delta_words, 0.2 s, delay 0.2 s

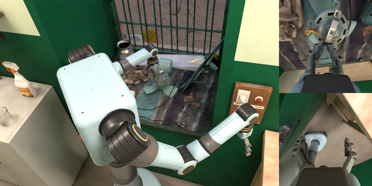R 324 1094 636, 0 100 0, 43 0 -90, 104. L -46 1208 1238, 1 100 0, 84 -1 -54, 10. Camera 1342, -9 73 67, 99 12 0

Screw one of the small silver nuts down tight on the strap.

R right 0 L right 2 up 1 near 1 ccw 14 open 6
